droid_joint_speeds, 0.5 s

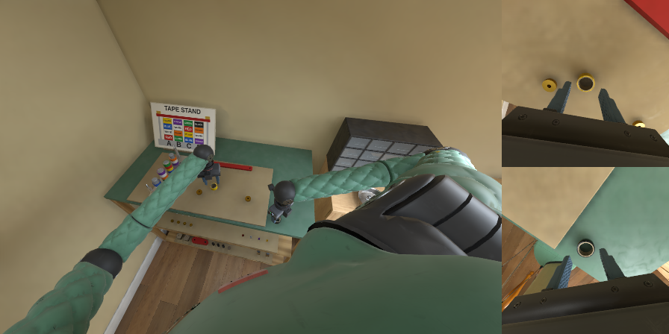R joints 9 71 -56 140 41 -78 54, 348 -317 876, 0 0 -100, 20 -98 0, 52. L joints 41 12 -63 94 42 -102 42, 674 -119 888, 0 0 -100, -38 -92 0, 52. Torso joints 864. Base. Camera 128 -44 1619, 56 -32 -77, -50 -87 0

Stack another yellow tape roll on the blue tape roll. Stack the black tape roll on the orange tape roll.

[-0.04, -0.06, -0.03, -0.12, -0.07, 0.07, -0.02, 0.53, -0.04, 0.00, -0.03, -0.08, -0.05, 0.10, -0.03, 0.53, 0.000, 0.000, 0.000, 0.000]
